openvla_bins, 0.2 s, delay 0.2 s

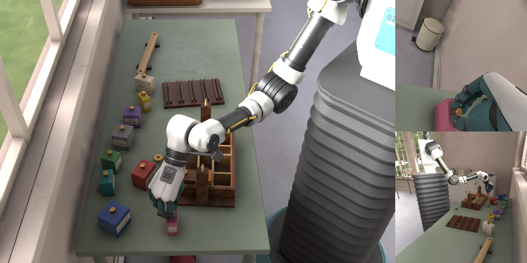R -69 209 1148, -2 74 67, -43 60 -67, 7, tips 15 35 124, 24 56 126, 6 57 125, -10 40 64, -22 39 58. Base. Camera 1030, 0 -71 -70

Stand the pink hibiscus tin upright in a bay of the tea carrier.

128 113 116 128 122 121 0 128 128 128 127 127 128 128 128 128 128 128 128 128 128 127 128 128 128
